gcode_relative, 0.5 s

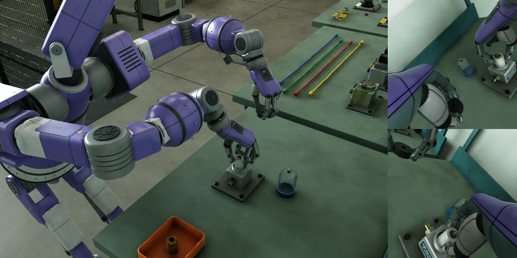R 534 179 95, 0 0 -100, 92 39 0, 24, tips 14 25 125, 24 64 125, 6 65 125, -10 43 56. L 524 355 152, 0 0 -100, -90 44 1, 24, tips 15 -26 124, 24 -65 126, 6 -65 125, -10 -43 55. Base. Camera 865 -574 780, -44 69 -58, 85 53 -3

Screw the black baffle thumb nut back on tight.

T1 G91 G1 X0.0 Y0.0 Z0.0 A0.0 B0.0 C0.0 S46.3
T1 M100 (thumb) 0.9 -8.7 -0.1
T1 M100 (index) 0.2 13.1 0.1
T1 M100 (middle) 0.2 11.2 0.0
T1 M100 (ring) 0.0 -1.9 8.9
T2 G91 G1 X0.0 Y0.0 Z0.0 A0.0 B0.0 C0.0 S8.7
